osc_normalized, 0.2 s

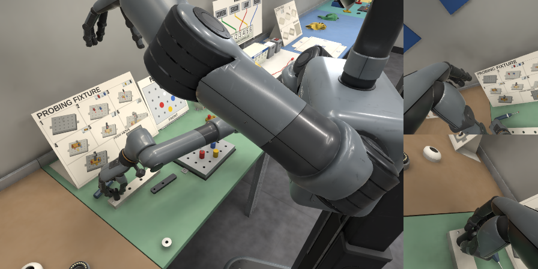R 635 23 55, 0 0 -100, 93 37 0, 17, tips 17 29 124, 25 64 125, 6 61 125, -13 41 66. L 600 -83 533, 0 0 -100, -100 0 0, 96, tips 17 13 122, 29 -106 123, 6 -107 125, -18 -107 121. Base. Camera 253 536 783, 14 -77 -63, -97 -22 4

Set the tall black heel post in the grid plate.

[-0.001, -0.001, 0.029, 0.000, 0.000, 0.000, 1.00, 0.009, 0.092, -0.033, -0.005, -0.039, -0.017, 0.000, -0.038, -0.018, 0.000, 0.000, -0.019, 0.000, 0.000, 0.000, 0.000, 0.000, 0.000, -1.00, 0.000, 0.000, 0.000, 0.000, 0.000, 0.000, 0.000, 0.000, 0.000, 0.000, 0.000, 0.000, 0.000, 0.000, 0.000]
